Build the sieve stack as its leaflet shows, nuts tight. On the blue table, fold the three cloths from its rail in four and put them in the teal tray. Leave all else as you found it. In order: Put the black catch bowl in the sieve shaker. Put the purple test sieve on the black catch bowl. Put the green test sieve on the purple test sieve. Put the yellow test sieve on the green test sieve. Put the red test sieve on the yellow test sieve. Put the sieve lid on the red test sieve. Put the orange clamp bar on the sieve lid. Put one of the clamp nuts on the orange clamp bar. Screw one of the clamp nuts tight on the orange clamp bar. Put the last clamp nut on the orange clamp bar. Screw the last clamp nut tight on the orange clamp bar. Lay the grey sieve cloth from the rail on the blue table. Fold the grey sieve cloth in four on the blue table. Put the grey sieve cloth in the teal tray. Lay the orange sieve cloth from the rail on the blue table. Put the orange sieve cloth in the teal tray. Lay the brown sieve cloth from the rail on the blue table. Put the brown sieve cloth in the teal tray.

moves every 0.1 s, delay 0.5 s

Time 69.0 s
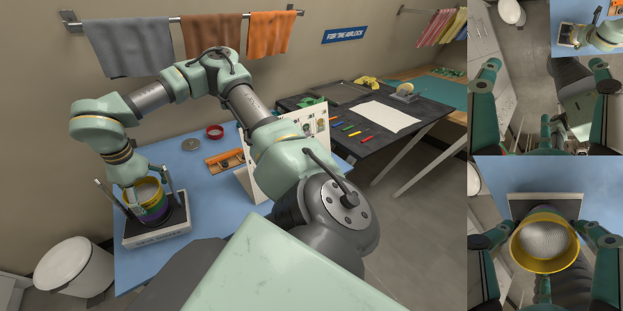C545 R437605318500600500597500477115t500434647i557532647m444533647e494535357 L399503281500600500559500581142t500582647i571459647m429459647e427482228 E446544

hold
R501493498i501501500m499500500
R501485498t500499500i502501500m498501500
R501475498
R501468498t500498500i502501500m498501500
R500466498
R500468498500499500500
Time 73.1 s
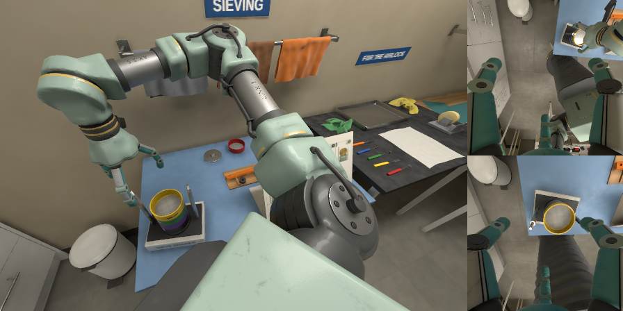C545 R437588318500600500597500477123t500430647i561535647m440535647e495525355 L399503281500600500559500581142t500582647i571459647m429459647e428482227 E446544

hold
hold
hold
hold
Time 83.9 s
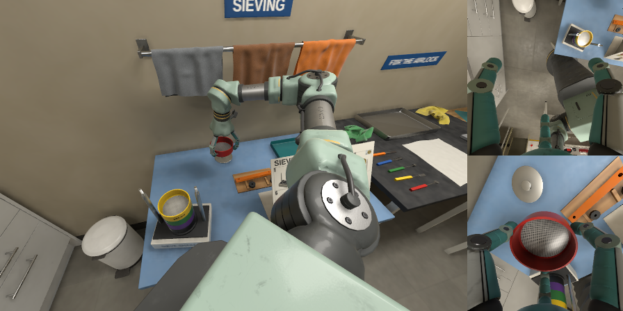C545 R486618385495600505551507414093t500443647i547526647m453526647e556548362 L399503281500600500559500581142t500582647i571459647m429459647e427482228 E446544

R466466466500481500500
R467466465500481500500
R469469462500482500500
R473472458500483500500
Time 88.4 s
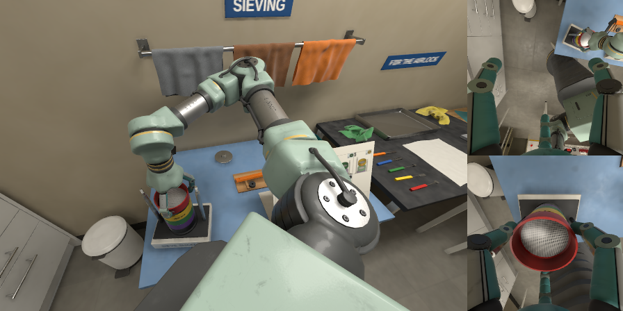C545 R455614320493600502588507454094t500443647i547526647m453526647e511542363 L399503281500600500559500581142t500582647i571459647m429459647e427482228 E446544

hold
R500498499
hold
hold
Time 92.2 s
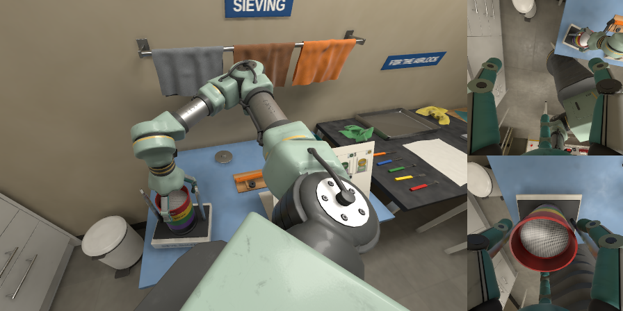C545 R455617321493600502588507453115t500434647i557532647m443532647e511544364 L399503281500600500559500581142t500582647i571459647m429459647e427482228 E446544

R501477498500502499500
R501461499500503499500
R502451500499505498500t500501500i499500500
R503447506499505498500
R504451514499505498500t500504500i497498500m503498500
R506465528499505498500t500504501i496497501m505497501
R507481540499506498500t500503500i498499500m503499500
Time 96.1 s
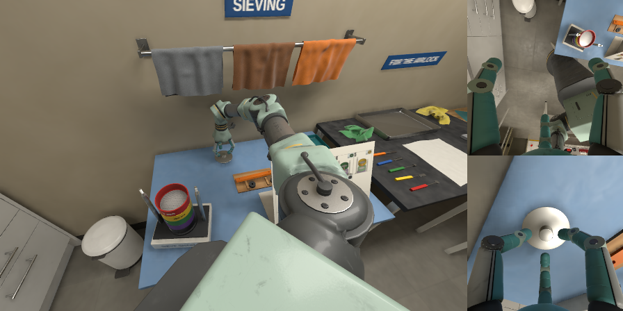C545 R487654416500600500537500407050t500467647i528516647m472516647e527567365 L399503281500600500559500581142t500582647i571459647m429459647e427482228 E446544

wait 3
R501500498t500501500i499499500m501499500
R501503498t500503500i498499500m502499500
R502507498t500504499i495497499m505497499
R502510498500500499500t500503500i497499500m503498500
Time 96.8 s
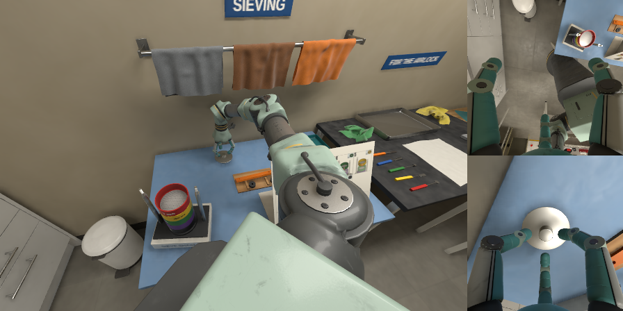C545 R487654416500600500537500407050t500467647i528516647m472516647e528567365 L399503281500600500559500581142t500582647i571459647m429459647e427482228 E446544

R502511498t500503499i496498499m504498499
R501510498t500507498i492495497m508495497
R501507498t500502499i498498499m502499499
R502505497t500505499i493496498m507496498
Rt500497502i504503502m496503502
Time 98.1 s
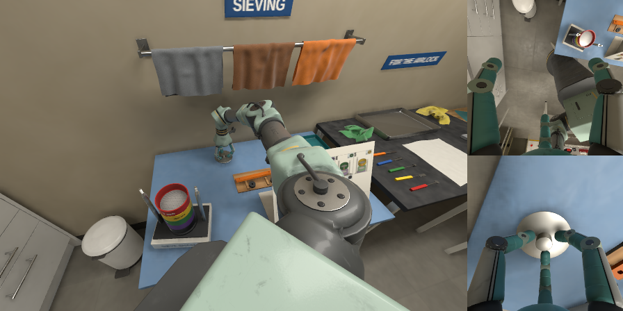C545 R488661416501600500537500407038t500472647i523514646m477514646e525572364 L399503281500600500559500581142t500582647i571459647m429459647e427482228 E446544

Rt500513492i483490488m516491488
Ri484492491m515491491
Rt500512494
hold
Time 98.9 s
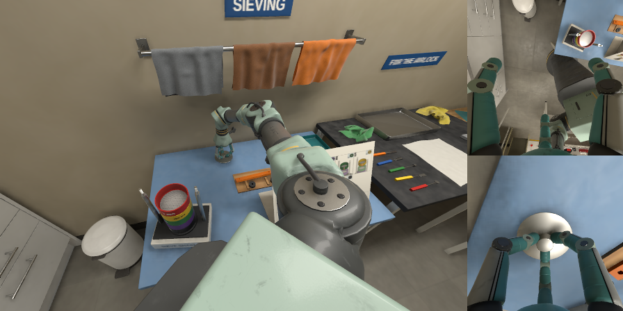C545 R488661416501600500537500407022t500481646i516509646m483509645e525572364 L399503281500600500559500581142t500582647i571459647m429459647e427482228 E446544

R501487497
R500476494
R498461487500498500500
R494455478500495500500
R490453469500492500500
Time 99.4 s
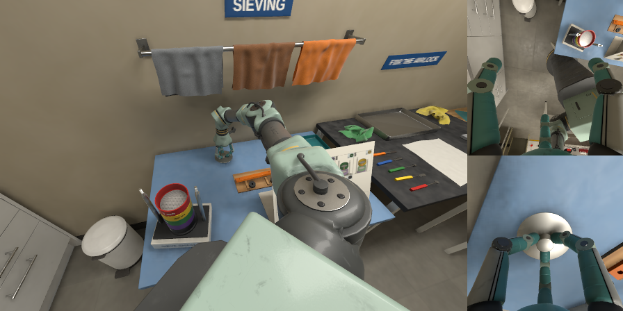C545 R488661416501600500537500407022t500481646i516509646m483509645e525572364 L399503281500600500559500581142t500582647i571459647m429459647e427482228 E446544

R487456463500489500500e518471502
R485459460500488500500
R483460459500487500500
R482461459500487500500
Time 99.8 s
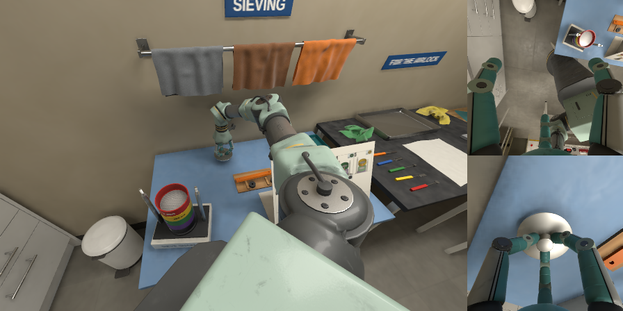C545 R487651413500600500539500408022t500481646i516509646m483509645e532564365 L399503281500600500559500581142t500582647i571459647m429459647e427482227 E446544

R481460459499487500500
R479460461499487499500
R477460462499487499500
R476461463500487500500
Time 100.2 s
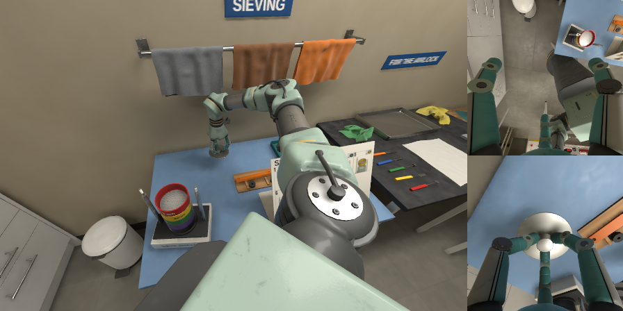C545 R482637401500600501552501414022t500481646i516509646m483509645e539554365 L399503281500600500559500581142t500582647i571459647m429459647e427482228 E446544

R475461463500487500500
R475460463500488500500
R475460463499487500500
R475460463499487500500
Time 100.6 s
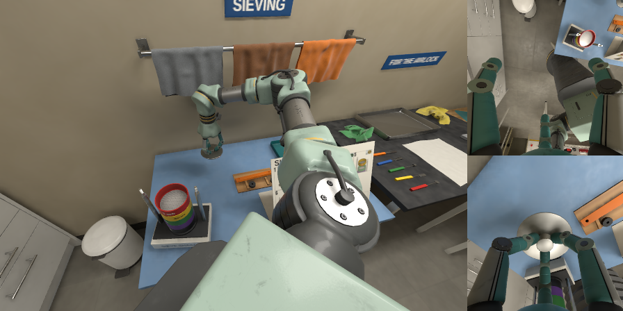C545 R475624387501600501564500423022t500481646i516509646m483509645e540548365 L399503281500600500559500581142t500582647i571459647m429459647e427482228 E446544

R475461463499487500500i485491491
R475461463500487500500e473474495
R476462462500488500500e472474494
R480466458500489500500e475478494
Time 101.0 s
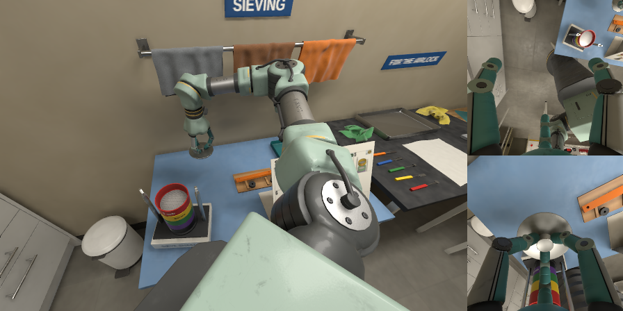C545 R466611375500600501575500434022t500481646i516509646m483509645e535542365 L399503281500600500559500581142t500582647i571459647m429459647e427482228 E446544

R484472453500491500500
R491482447
R497490444
R501496442
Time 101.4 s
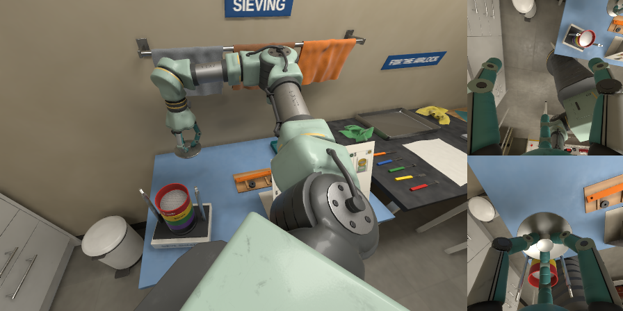C545 R457598363500600501585500447022t500481646i516509646m483509645e527533363 L399503281500600500559500581142t500582647i571459647m429459647e427482228 E446544

R503499441
R503501442
R503506445
R502517459
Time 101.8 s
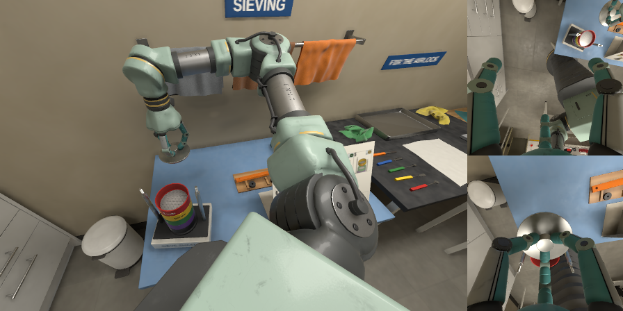C545 R453591346500600501589500454022t500481646i516509646m483509645e521529362 L399503281500600500559500581142t500582647i571459647m429459647e428482228 E446544

R501527474
R501529488
R501524496
R501514498
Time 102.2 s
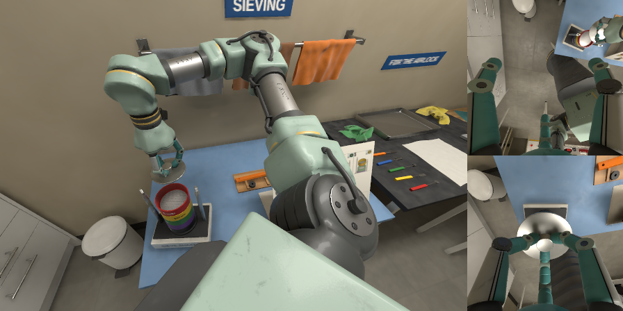C545 R454591327500600501589500454022t500481646i516509646m483509645e514528361 L399503281500600500559500581142t500582647i571459647m429459647e427482228 E446544

hold
hold
R500498498
hold
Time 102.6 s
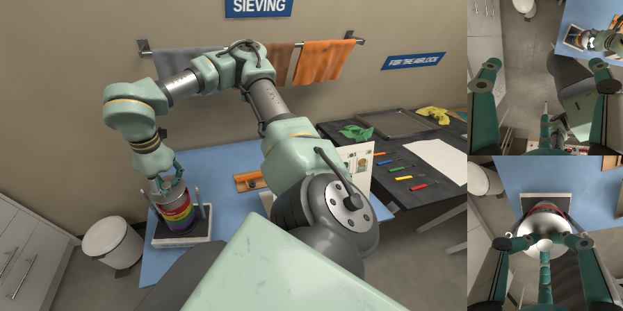C545 R454601320500600501589500454022t500481646i516509646m483509645e510534362 L399503281500600500559500581142t500582647i571459647m429459647e428482229 E446544

hold
hold
hold
R500499499
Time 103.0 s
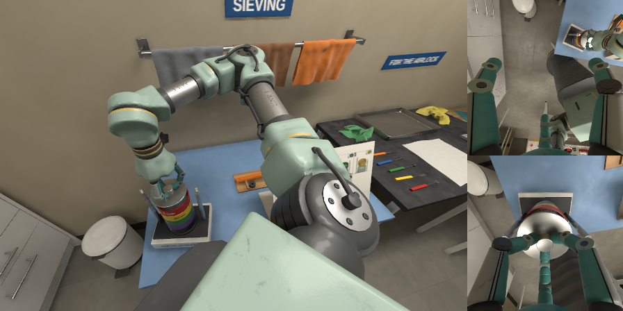C545 R454603320500600500589500454022t500481646i516509646m483509645e509535362 L399503281500600500559500581142t500582647i571459647m429459647e428482228 E446544

hold
hold
R500499499
R501501499
R501503500
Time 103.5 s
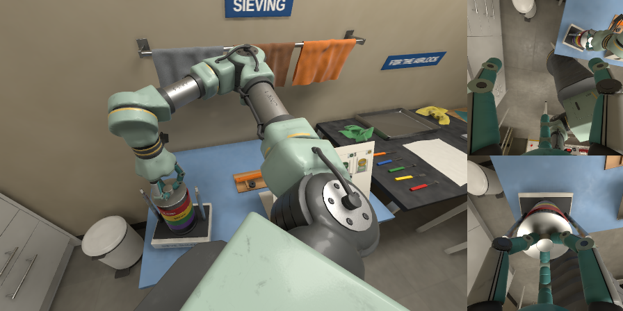C545 R454603320500600500589500454022t500481646i516509646m483509645e509535362 L399503281500600500559500581142t500582647i571459647m429459647e428482228 E446544

R502504500
R501504500
R501503500
R501502499
R501501499
hold
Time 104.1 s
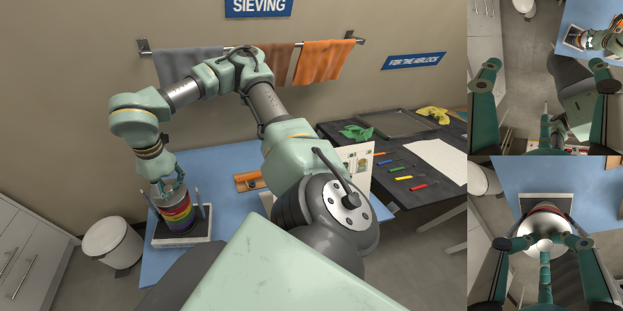C545 R454604321500600500589500454022t500481646i516509646m483509645e510536362 L399503281500600500559500581142t500582647i571459647m429459647e428482228 E446544

hold
hold
hold
R500500499
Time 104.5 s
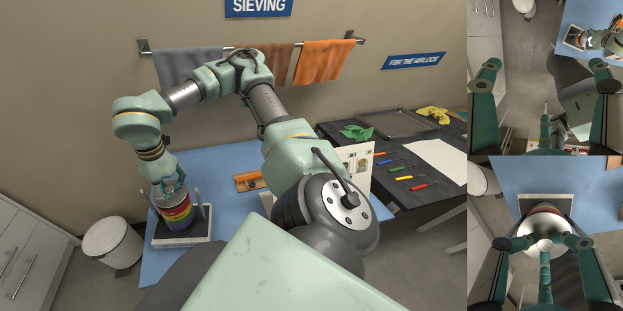C545 R454605321500600500589500454022t500481646i516509646m483509645e510537362 L399503281500600500559500581142t500582647i571459647m429459647e428482228 E446544

R500502499
R500504498
R501504498
R501504498
R500504498
R500504498
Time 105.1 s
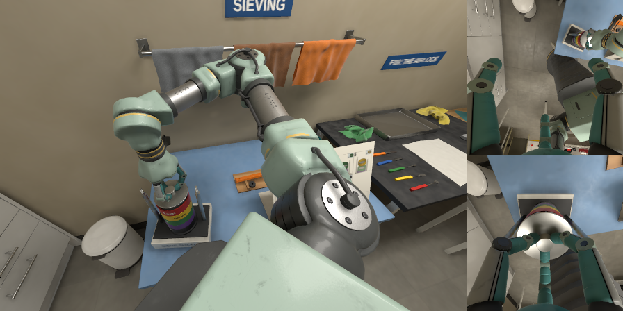C545 R454606321500600500589500454022t500481646i516509646m483509645e510537362 L399503281500600500559500581142t500582647i571459647m429459647e428482228 E446544

R500504498
hold
R500498499t500511495i486490491m514491492
hold
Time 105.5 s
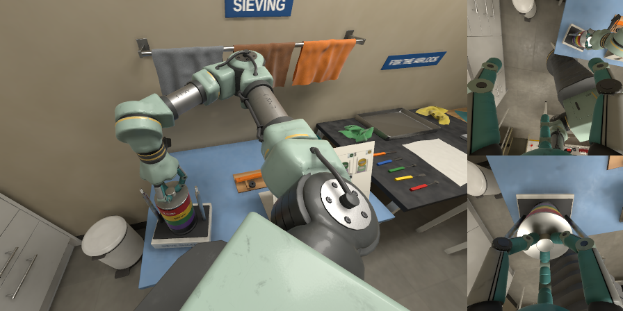C545 R454608321500600500589500454022t500481646i516509646m483509645e510539362 L399503281500600500559500581142t500582647i571459647m429459647e428482228 E446544

hold
hold
hold
hold
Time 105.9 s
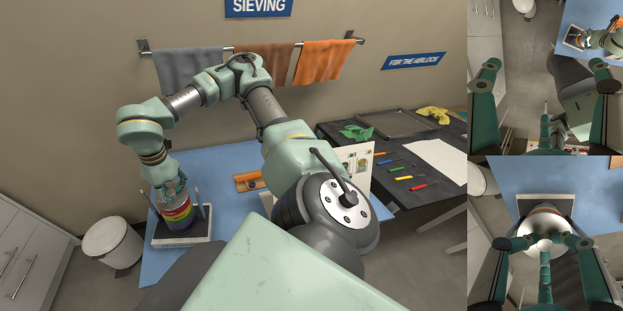C545 R454609321500600500589500454022t500481645i516509645m483509645e509539363 L399503281500600500559500581142t500582647i571459647m429459647e427482229 E446544

hold
R501500498
hold
R501501498
R500502499
hold
R500501499
hold
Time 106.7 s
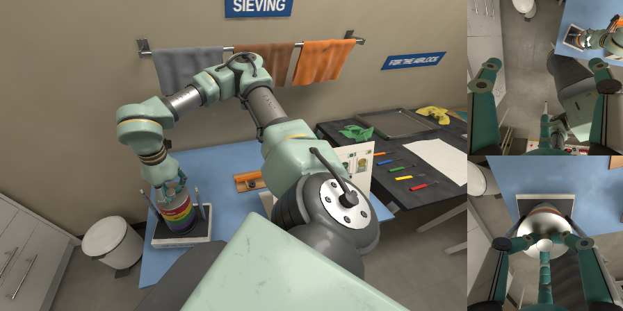C545 R454609321500600500589500454022t500481645i516509645m483509645e509539363 L399503281500600500559500581142t500582647i571459647m429459647e428482228 E446544

hold
R500499499500500500500
hold
hold
hold
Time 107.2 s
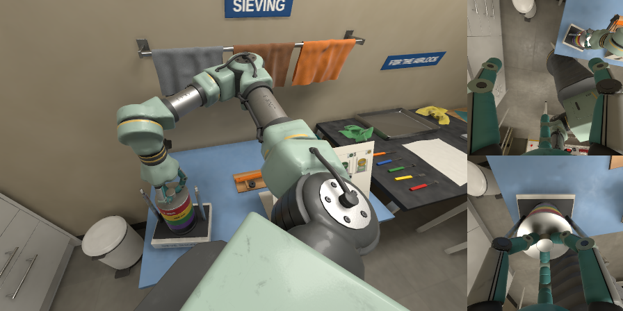C545 R454609322500600500589500454022t500481645i516509645m483509645e509539363 L399503281500600500559500581142t500582647i571459647m429459647e427482229 E446544

hold
R500498498
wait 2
R500499499t500508497i490494495m510493495
Rt500502499i497498499m503498499
Rt500499500i501500500m499500500
Rt500498500i502501500m498501500
Rt500497500i503501500m497502500
Rt500496500i504502500m496502500
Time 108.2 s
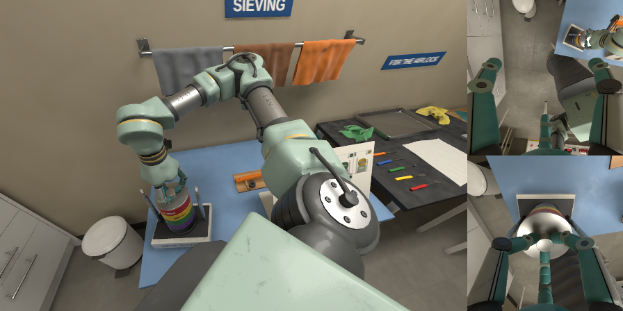C545 R454609321500600500589500454023t500480646i517509645m483509645e509539363 L399503281500600500559500581142t500582647i571459647m429459647e428482228 E446544

Rt500486500i513508500m487508500
R501499498t500484501i515509501m485509501
Rt500485501i515509501m486509501
Rt500493500i511507500m490506500
Rt500501500i507505500m493504500
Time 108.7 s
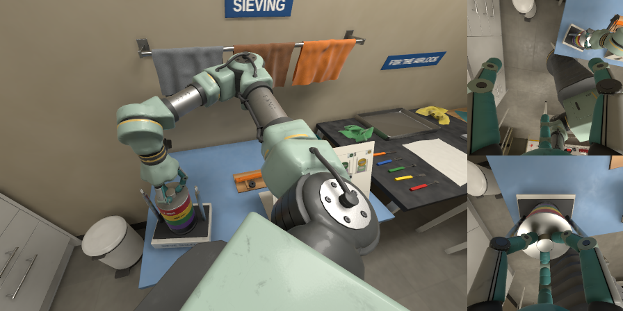C545 R454609322500600500589500454029t500477646i519511646m480511645e510539363 L399503281500600500559500581142t500582647i571459647m429459647e427482229 E446544

Rt500504500
Ri501501501m499501501
hold
Rt500507499i490494499m510495499
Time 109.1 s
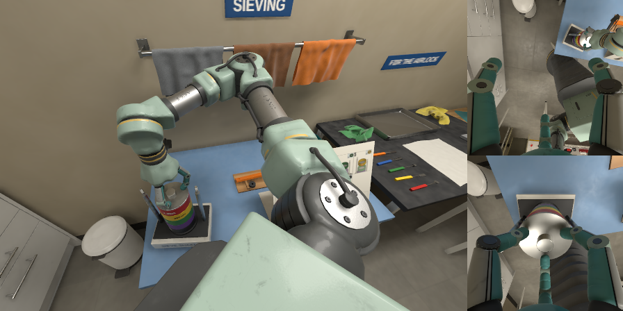C545 R454609321500600500589500454064t500460646i535520646m466520646e510539363 L399503281500600500559500581142t500582647i571459647m429459647e428482229 E446544

Rt500512497i483490496m517490496
Rt500514495i480488494m520488494
R500498498t500494502i502501502m498501502 L501499497
R500493498t500489503e499495500 L501495497e499497503
R500484498e499486500 L501486497e498488503
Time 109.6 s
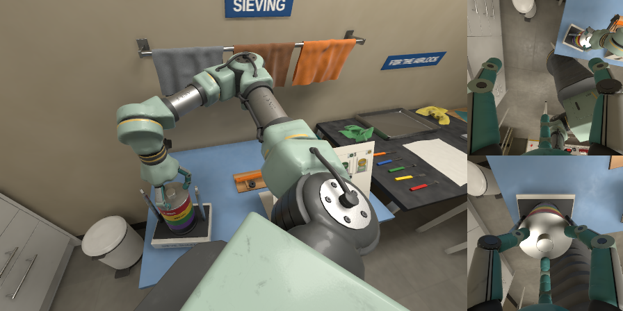C545 R454609321500600500589500454065t500464646i537522646m463521646e510539363 L399503281500600500559500581142t500582647i571459647m429459647e428482229 E446544

R500474499i504502501e499477500 L501476497e499480504
R500468498e500471500 L501469497e504474508
R500466498e500470500 L501466497e507473509
R501468498e499471500 L501468497e504474507
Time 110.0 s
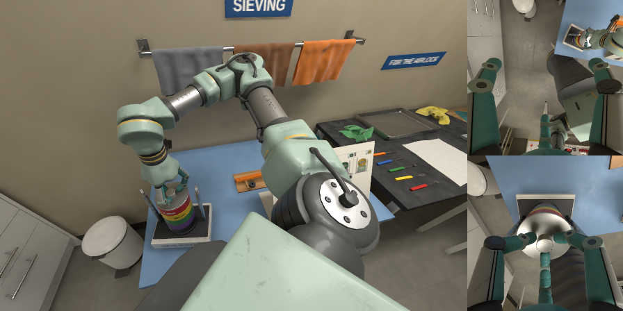C545 R454609321500600500589500454041t500470645i525514645m476514645e510539362 L399503281500600500559500581142t500582647i571459647m429459647e428482229 E446544

R501472499e499473500 L501472498e497475503
R501479499e498478500 L500480498e488479497
Le488488497
hold
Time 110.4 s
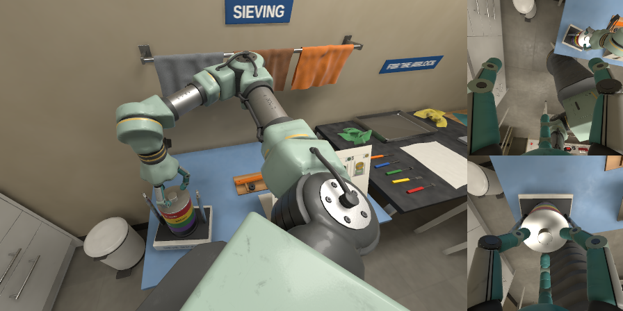C545 R454608321500600500589500454055t500464646i531518647m469518647e510537363 L399502281500600500559500581142t500582647i571459647m429459647e430480230 E446544

hold
hold
hold
hold
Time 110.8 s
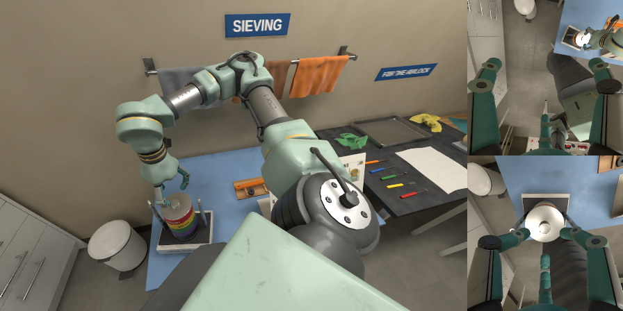C545 R454608321500600500589500454056t500464646i531518647m469518647e509538362 L399502281500600500559500581142t500582647i571459647m429459647e428481229 E446544

hold
L501500496 B496496503
R499498498 B488488507
B479479513
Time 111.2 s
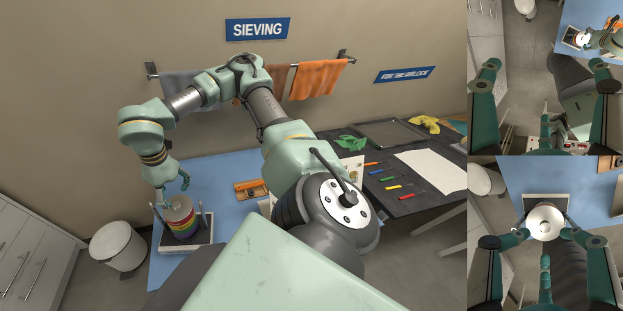C545 R454609321500600500589500454056t500464646i531518647m469518647e510539363 L399503281500600500559500581142t500582647i571459647m429459647e428482228 E446544

B471471517
B464463522
B458457525
B454453528
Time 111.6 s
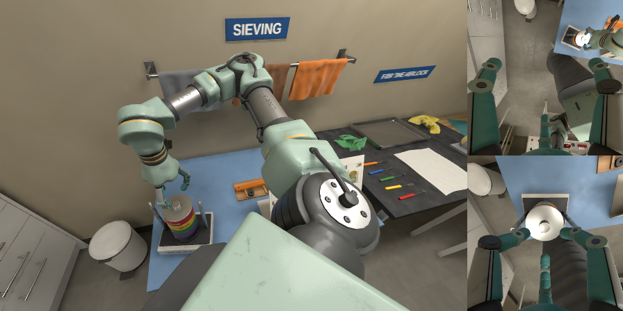C545 R455609321500600500589500454056t500464646i531518647m469518647e512539363 L399503281501600500559500581142t500582647i571459647m429459647e430482228 E446544

B452451529
B452450530
B453452529
B456455527
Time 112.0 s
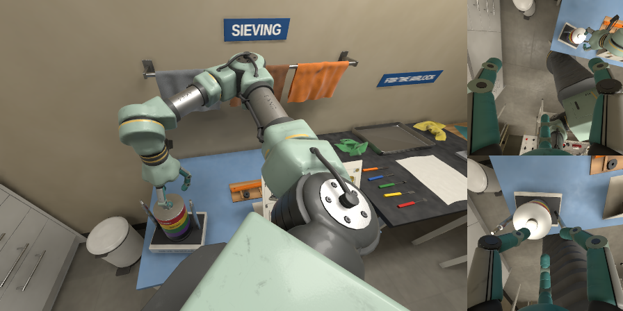C545 R456609321500600501589500454056t500464646i531518647m469518647e514539364 L400502281500600500559500581142t500582647i571459647m429459647e433481228 E446544

B460459524
B466465520
B474473516
B482482511
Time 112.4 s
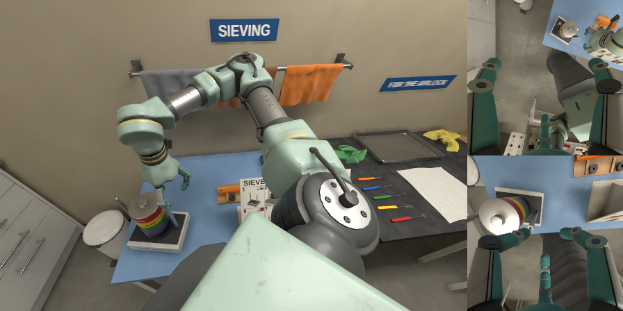C545 R454609322500600500589500454056t500464646i531518647m469518647e511539363 L399503281500600500559500581142t500582647i571459647m429459647e430482229 E446544

B491491506
hold
hold
hold
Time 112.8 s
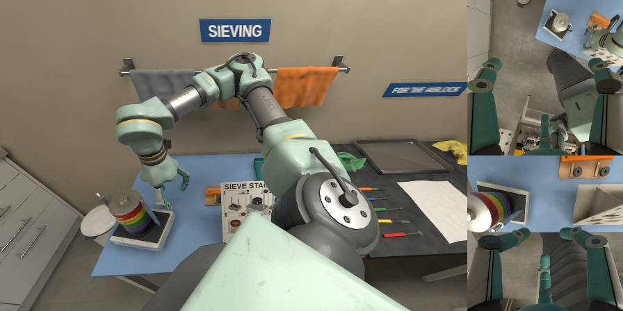C545 R453609321500600500589501454056t500464646i531518647m469518647e508539363 L399503281500600500559500581142t500582647i571459647m429459647e427482228 E446544

hold
hold
hold
hold
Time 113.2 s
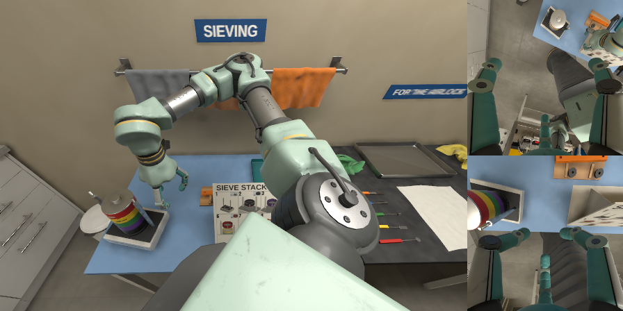C545 R453609321500600500589500454056t500464646i531518647m469518647e507539362 L398503281500600500559500581142t500582647i571459647m429459647e426482228 E446544

hold
hold
hold
hold
